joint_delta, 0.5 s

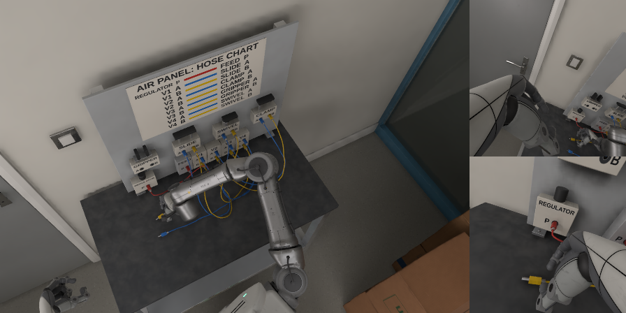R joints 109 52 -110 104 -115 47 -65, 653 -90 32, 8 32 -94, 95 -31 -2, 13, tips 16 30 122, 18 72 124, 7 47 80, -11 43 71. L joints 99 110 -61 108 -53 60 -115, 463 279 448, 15 -80 -59, -97 -24 8, 13, tips 16 -30 122, 18 -72 123, 7 -47 80, -11 -43 71. Torso joints 524. Base. Camera 10 137 1598, 36 -35 -87, -67 -75 2

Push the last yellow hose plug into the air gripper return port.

R493480494490486496519501t500499499i500500501m500499499r500500500 L499501499501500498499499t500500500m500500500r500499499 T501 B500500500
